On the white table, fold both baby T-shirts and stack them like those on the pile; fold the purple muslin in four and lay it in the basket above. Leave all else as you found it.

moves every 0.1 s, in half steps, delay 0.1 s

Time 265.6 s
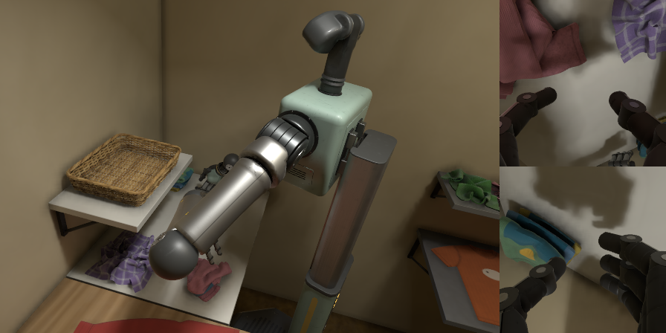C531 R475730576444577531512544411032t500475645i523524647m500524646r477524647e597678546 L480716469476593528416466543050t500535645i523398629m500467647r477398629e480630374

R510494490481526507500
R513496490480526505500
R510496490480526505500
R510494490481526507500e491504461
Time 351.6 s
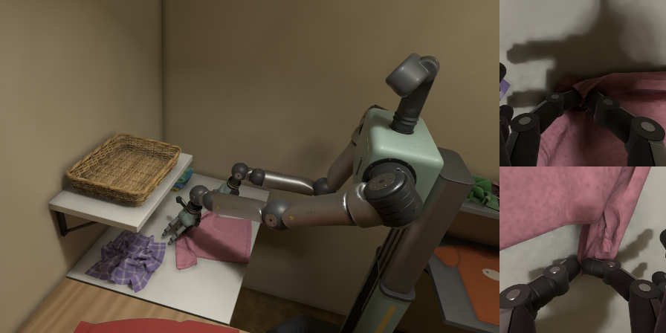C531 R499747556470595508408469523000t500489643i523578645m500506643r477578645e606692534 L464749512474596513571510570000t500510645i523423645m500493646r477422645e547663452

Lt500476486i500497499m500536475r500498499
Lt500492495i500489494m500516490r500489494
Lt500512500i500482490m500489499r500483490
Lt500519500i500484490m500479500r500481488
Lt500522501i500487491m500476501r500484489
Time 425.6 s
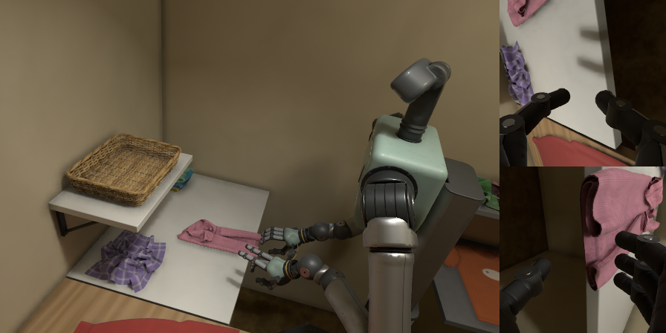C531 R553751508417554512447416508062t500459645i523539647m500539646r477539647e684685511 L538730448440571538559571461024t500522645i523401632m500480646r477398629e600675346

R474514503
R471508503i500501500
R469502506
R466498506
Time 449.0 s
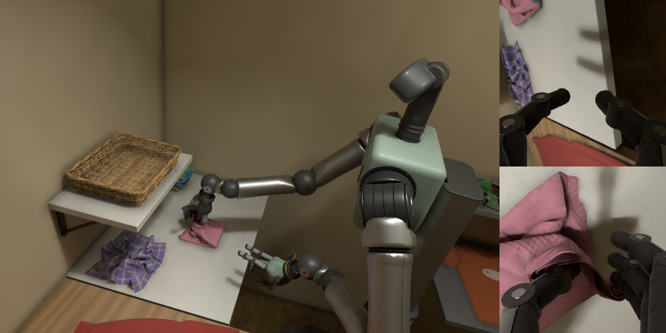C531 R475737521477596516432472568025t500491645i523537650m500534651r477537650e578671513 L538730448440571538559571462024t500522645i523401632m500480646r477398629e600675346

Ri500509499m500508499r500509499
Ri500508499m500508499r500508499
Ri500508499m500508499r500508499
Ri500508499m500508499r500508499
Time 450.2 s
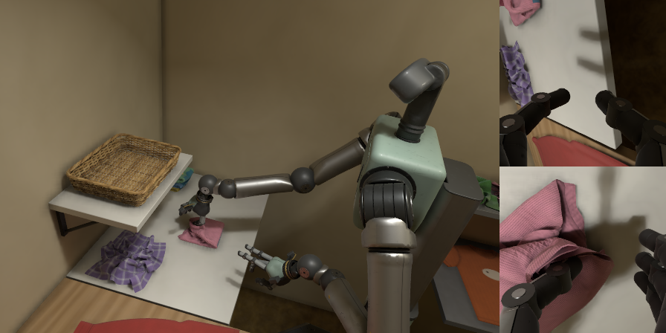C531 R473738520477596516432472568051t500491645i523560647m500560647r477560647e575668512 L538730448440571538559571461024t500522645i523401632m500480646r477398629e600675346

hold
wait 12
Re500502516
Re503504529
Re501500530
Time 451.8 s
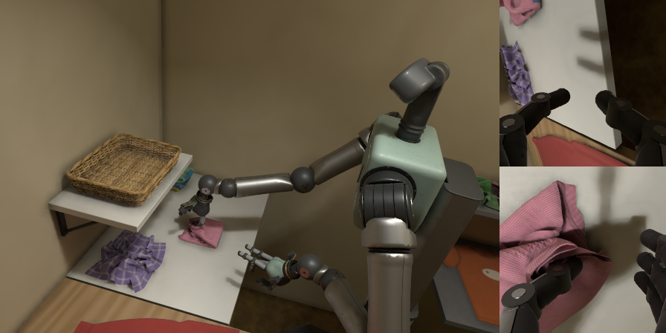C531 R473738520477596517432472568052t500491645i523561646m500560647r477560647e576669513 L538730448440571538559571462024t500522645i523401632m500480646r477398629e600675346

Re498496524
Re495494524
Re492490523
Re489486520
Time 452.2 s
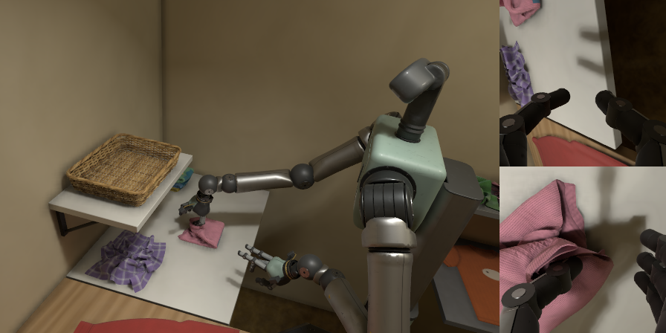C531 R473738520477596517432472568052t500491645i523561646m500560647r477560647e576669519 L538730448440571538559571462024t500522645i523401632m500480646r477398629e600675346

R501498495
R500496488
R499496482
R499496482
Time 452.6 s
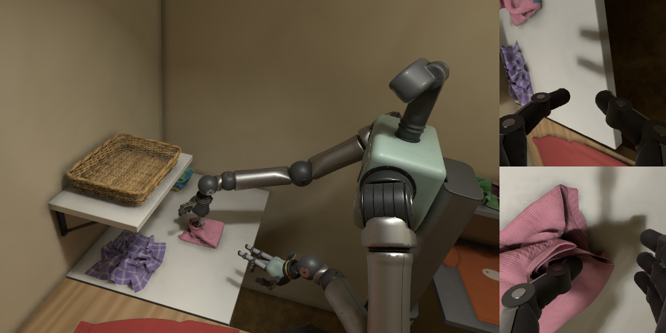C531 R472738518477596517432472568052t500491645i523561646m500560647r477560647e575667521 L538730448440571538559571461024t500522645i523401632m500480646r477398629e600674346

R501496481
R501496481
R500498484
R498498485
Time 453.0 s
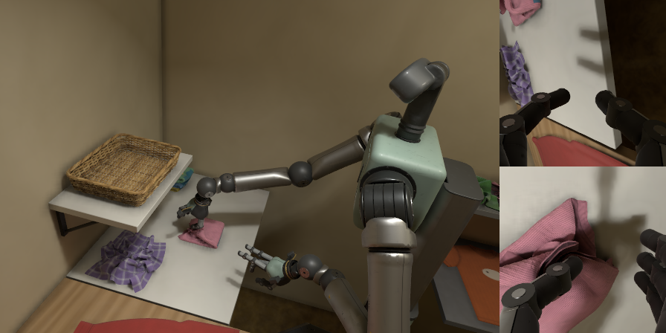C531 R472738514477596517432472568052t500491645i523561646m500560647r477560647e574666519 L538730448440571538559571461024t500522645i523401632m500480646r477398629e600674346

R495498484
R495498484
R496498486
R499498487
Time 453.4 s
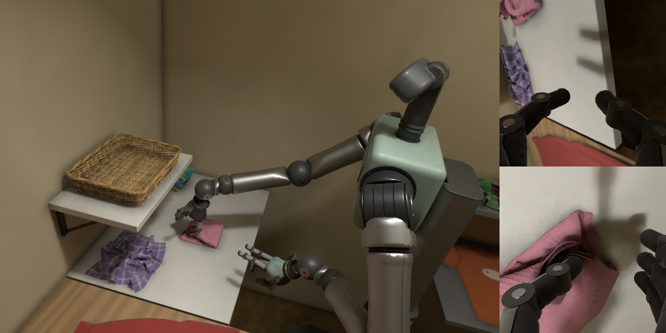C531 R470738511477596517432472568052t500491645i523561646m500560647r477560647e572664516 L538730448440571538559571462024t500522645i523401632m500480646r477398629e600674346

R501498490
R502498496
hold
hold
hold
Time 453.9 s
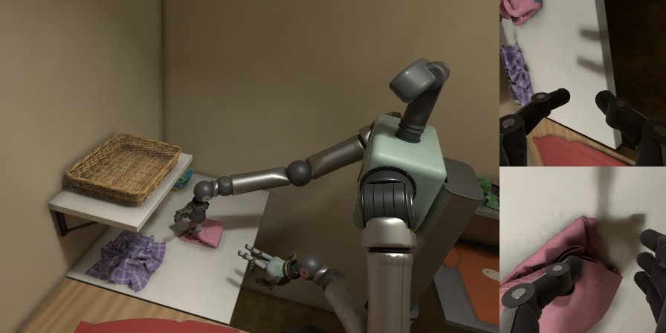C531 R470738509477596516432472568052t500491645i523561646m500560647r477560647e571663515 L538730448440571538559571462024t500522645i523401632m500480646r477398629e600675346

hold
hold
R504496502
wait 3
R511484498
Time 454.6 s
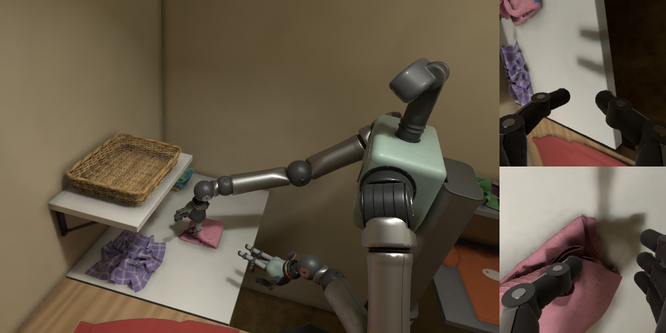C531 R470738509477596516432472568052t500491645i523561646m500560647r477560647e571663515 L538730448440571538559571462024t500522645i523401632m500480646r477398629e600675346

R517468497
R519462496
R520464498
R528468500502494499500
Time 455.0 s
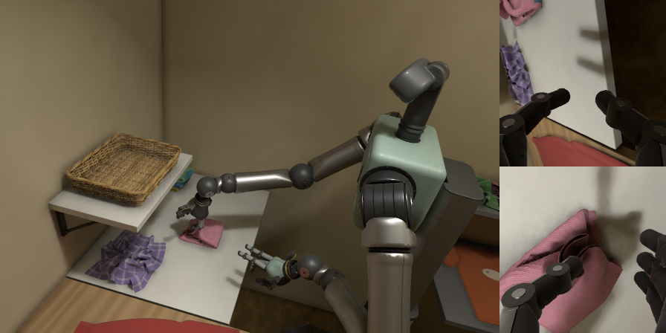C531 R473732508477596516432472568052t500491645i523561646m500560647r477560647e575667516 L538730448440571538559571461024t500522645i523401632m500480646r477398629e600674346

R535474501503486498500
R540474505504484500500
R542476505504484500500
R542476505504484500500
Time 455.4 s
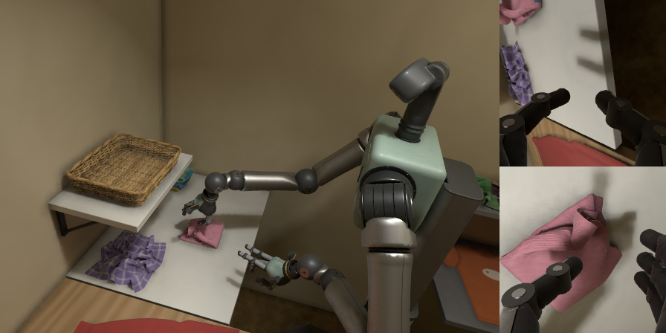C531 R480726509475595517426470561052t500491645i523561646m500560647r477560647e581674519 L538730448440571538559571462024t500522645i523401632m500480646r477398629e600674346

R537478504504484500500
R523486503503490498500
hold
hold
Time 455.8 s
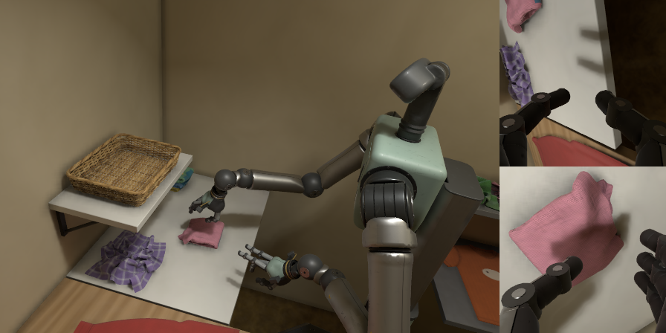C531 R486723509474595517421469553052t500491645i523561646m500560647r477560647e588679521 L538730448440571538559571462024t500522645i523401632m500480646r477398629e600674346

hold
hold
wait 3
R504500502500498500500
R503500505499492498500
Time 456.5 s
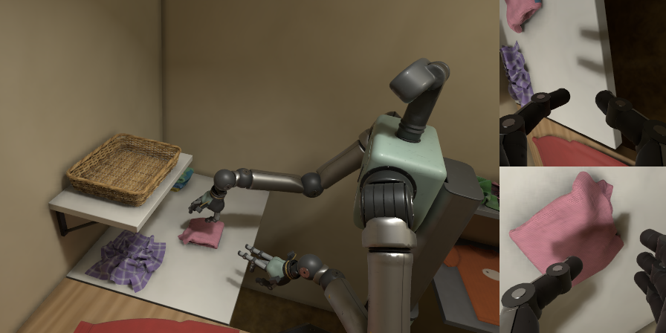C531 R486723509475595517421469553052t500491645i523561646m500560647r477560647e588679521 L538730448440571538559571462024t500522645i523401632m500480646r477398629e600674346

R505502509498486497500
R506506510498482497500e509508492
R506508515498480497500e513512490
R510510517498478497500e513510490
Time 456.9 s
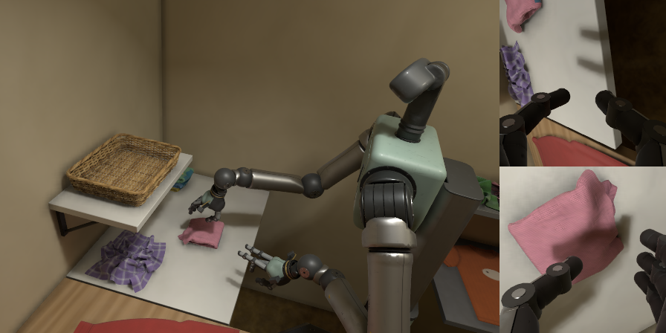C531 R486724511475596514416471546052t500491645i523561646m500560647r477560647e589680520 L538730448440571538559571461024t500522645i523401632m500480646r477398629e600675346

R511510519498476497500e514510492
R513512523498476497500e513510490
R513512523499478498500e513510490
R513510518499482498500
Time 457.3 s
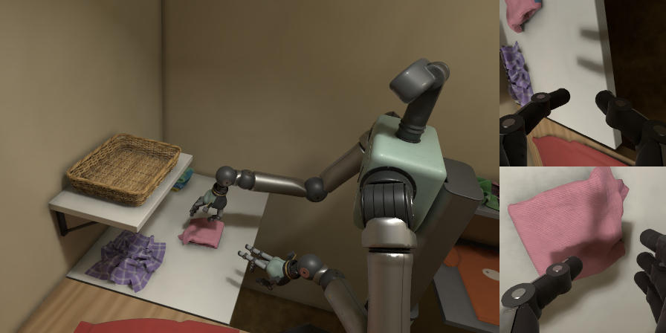C531 R488726515476597508408475531052t500491645i523561646m500560647r477560647e592683518 L538730448440571538559571461024t500522645i523401632m500480646r477398629e600675346

R513510515499484498500
R509506511500490500500
R506502506500496500500
hold
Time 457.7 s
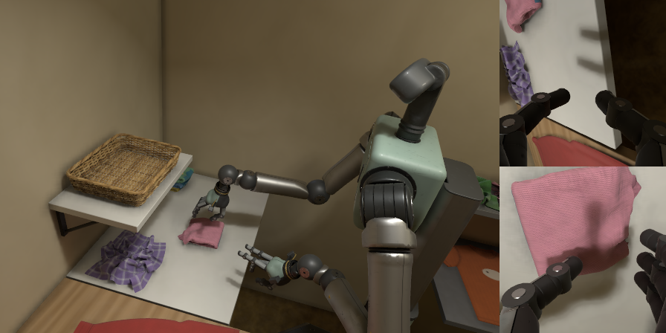C531 R490729518476597505405476521052t500491645i523561646m500560647r477560647e594684517 L538730448440571538559571462024t500522645i523401632m500480646r477398629e600675346

hold
R503502501t500496500i500498500m500499500r500499500
R503508501i500494500m500495500r500496500
R503510501t500496500i500491500m500492500r500493500
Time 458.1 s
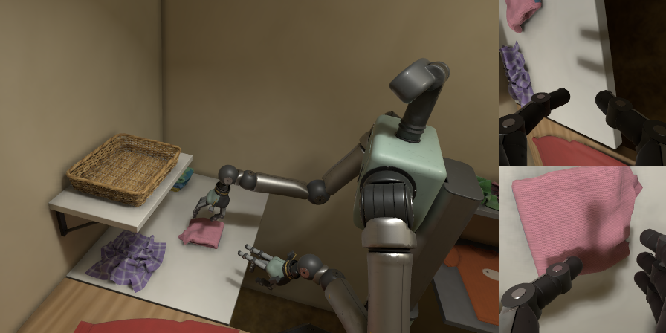C531 R490729518476597505405476520052t500490645i523560646m500560647r477560647e594684517 L538730448440571538559571461024t500522645i523401632m500480646r477398629e600675346

R503510501i500489500m500490500r500490500
R503510501i500489500m500489500r500489500
R503510501i500489500m500489500r500489500
R501508502i500489500m500488500r500489500
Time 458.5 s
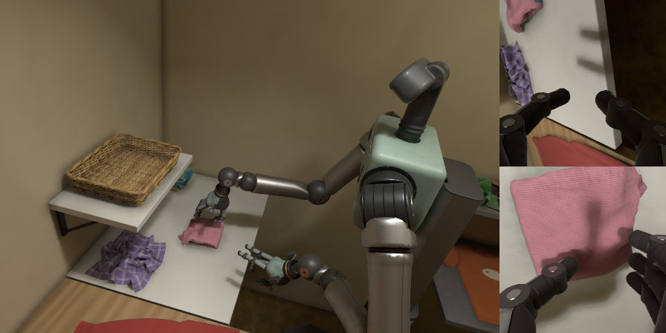C531 R490732518476597505405476520046t500487645i523549646m500550647r477550647e595684517 L538730448440571538559571461024t500522645i523401632m500480646r477398629e600675346

R501508502i500488500m500488500r500488500
R503508501i500488500m500488500r500488500
R503510501i500488500m500488500r500488500
R503510501i500488500m500488500r500488500
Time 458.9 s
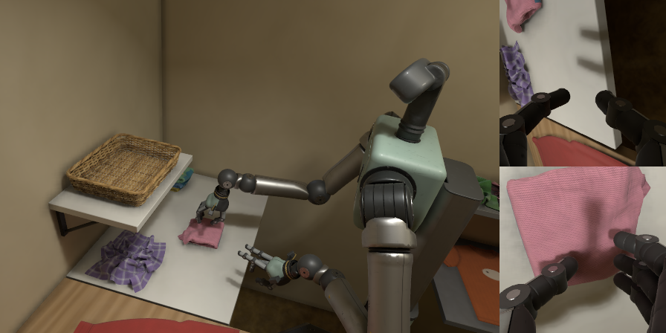C531 R490734518476597505405476520032t500486645i523535646m500536647r477537647e595684517 L538730448440571538559571462024t500522645i523401632m500480646r477398629e600675346

R501508502i500488500m500488500r500488500
R503508501i500488500m500488500r500488500
R503508501i500488500m500488500r500488500e498498492
R503510501t500501500i500497500m500496500r500495500
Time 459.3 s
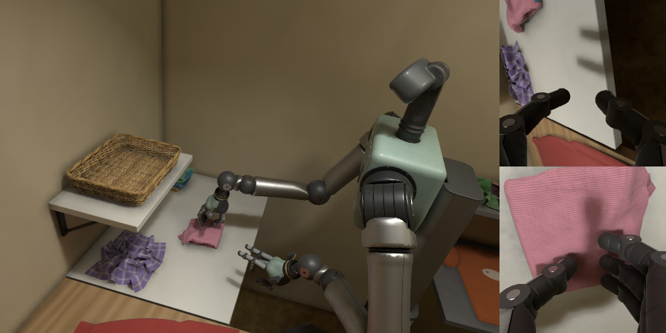C531 R490736518476597505405476520018t500486645i523521646m500522647r477523647e595684517 L538730448440571538559571462024t500522645i523401632m500480646r477398629e600675346

R502510499t500505498i500500499m500499499r500498499
R501508502t500500501i500499500m500498500r500498500
R501508502t500499500i500496500m500495500r500495500
hold
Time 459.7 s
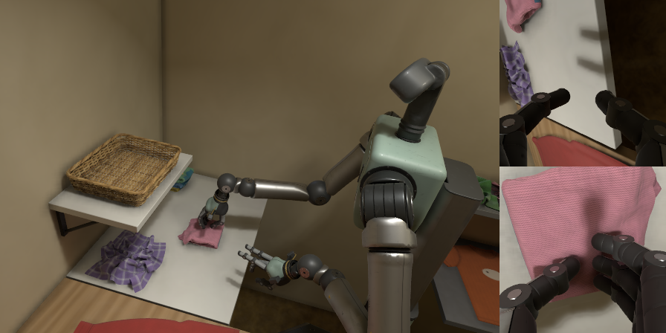C531 R490739518476597505405476520010t500488644i523517646m500517646r477517647e595684516 L538730448440571538559571462024t500522645i523401632m500480646r477398629e600674346

Rt500501500i500501500m500499500r500499500
Rt500506498i500499499m500499499r500499499
Rt500508497i500498499m500498498r500498498
Rt500506498m500498499r500498499
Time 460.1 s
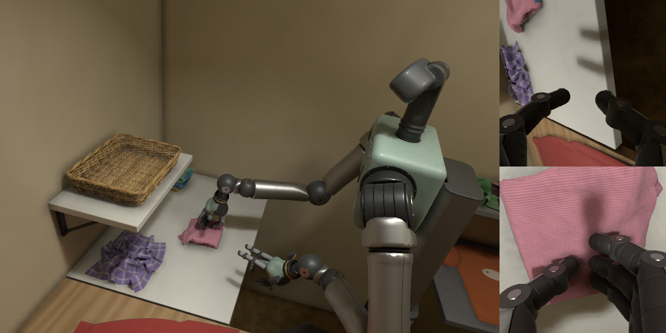C531 R490739518476597505405476520007t500488644i523515646m500513646r477513647e595684516 L538730448440571538559571462024t500522645i523401632m500480646r477398629e600674346

R503500501t500503499i500499500
R503502501
R503504501t500499501m500501501
R503502501500498500500t500498501i500501500r500501500
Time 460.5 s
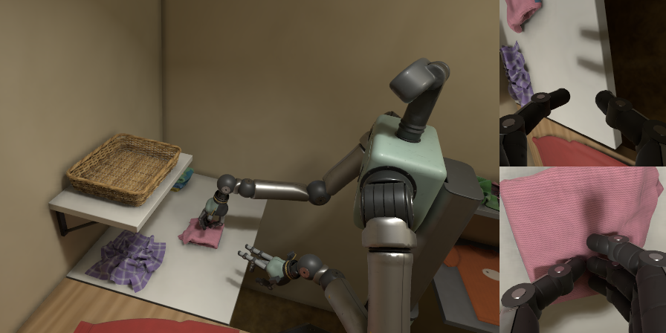C531 R490740518476597505405476520000t500494643i523513646m500511645r477511646e595684516 L538730448440571538559571462024t500522645i523401632m500480646r477398629e600674346

R503502501
R503502501t500498501i500501501r500501501
R503504501
R501504502t500498501m500501500
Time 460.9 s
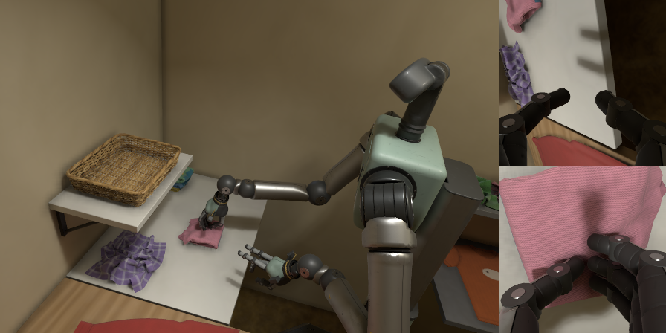C531 R490741518477597505405476520002t500492643i523514646m500512646r477512646e595684516 L538730448440571538559571462024t500522645i523401632m500480646r477398629e600674346

R501504502
R503502501
R503502501
R503504501
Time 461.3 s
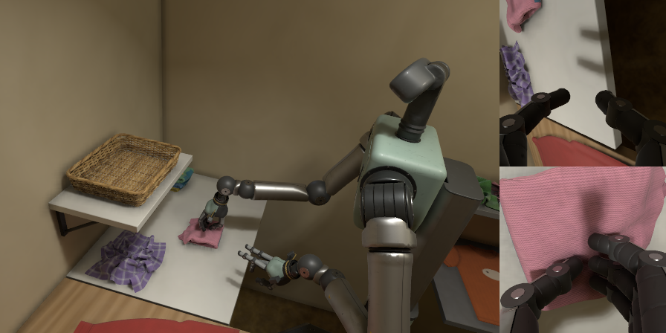C531 R490742518476597505405476520004t500491644i523514647m500513646r477512646e595684516 L538730448440571538559571461024t500522645i523401632m500480646r477398629e600674346

R503504501
R503502501
R503502501
R503504501
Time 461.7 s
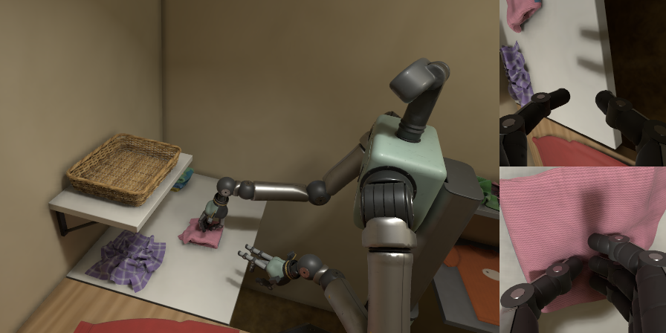C531 R490743518477597505405476520005t500491644i523514647m500513646r477512646e595684516 L538730448440571538559571462024t500522645i523401632m500480646r477398629e600674346

R503504501
R503502501
R503502501
R503504501
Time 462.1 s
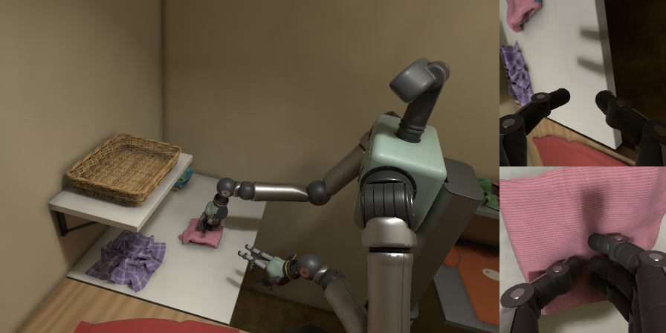C531 R490744518477597505405476520005t500491644i523514647m500513646r477512646e595684516 L538730448440571538559571462024t500522645i523401632m500480646r477398629e600674346

R503504501
R501504502
hold
R503500501
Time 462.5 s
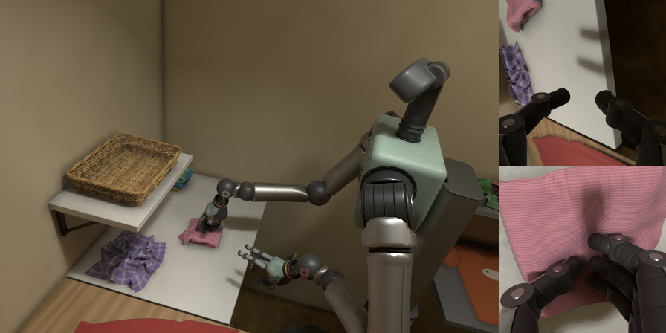C531 R490745518476597505405476520005t500491644i523514647m500513646r477512646e594684516 L538730448440571538559571462024t500522645i523401632m500480646r477398629e600674346

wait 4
R503502501
hold
hold
R501500502
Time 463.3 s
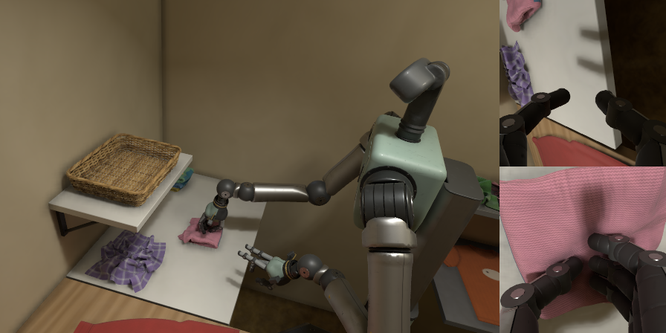C531 R490745518477597505405476520005t500491644i523514647m500513646r477512646e594684516 L538730448440571538559571462024t500522645i523401632m500480646r477398629e600674346

hold
hold
R503500501
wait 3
R505500501
R516500500
R526500497500498500500
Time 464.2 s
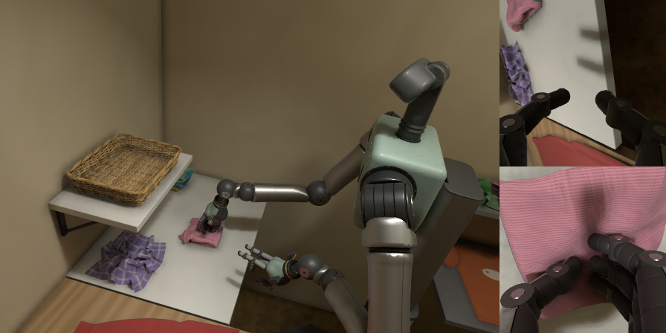C531 R490745518476597505405476520005t500491644i523514647m500513646r477512646e595684516 L538730448440571538559571462024t500522645i523401632m500480646r477398629e600674346

R530500496
R532502495500498500500
R530502496500498500500
R530500496500498500500
